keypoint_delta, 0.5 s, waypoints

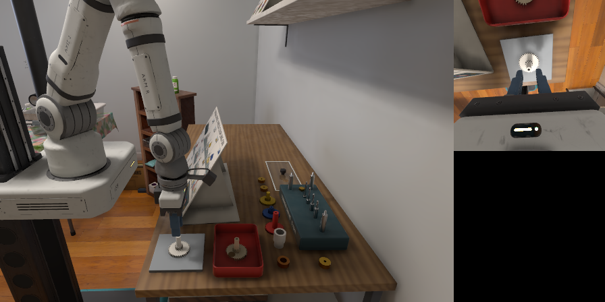R -122 437 541, 0 100 0, 1 0 -100, 26. Base. Camera 1324, 0 39 92, 100 -1 0

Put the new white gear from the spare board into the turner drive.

R500543501 B500500500
